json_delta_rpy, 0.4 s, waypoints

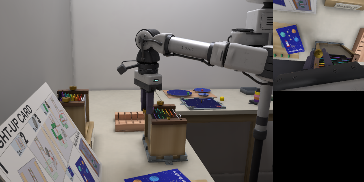R 586 266 185, 1 -1 -100, 57 -82 1, 26. Base. Camera 455 1110 454, 19 -95 -24, -98 -19 1

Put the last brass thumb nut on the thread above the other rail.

{"arm": {"position": {"x": -69.8, "y": -18.3, "z": 22.0}, "rotation": {"roll": -0.2, "pitch": 0.5, "yaw": 10.9}, "grip": 0.00}, "base": {"forward": -0.1, "left": 0.0, "turn_left": 0.0}}
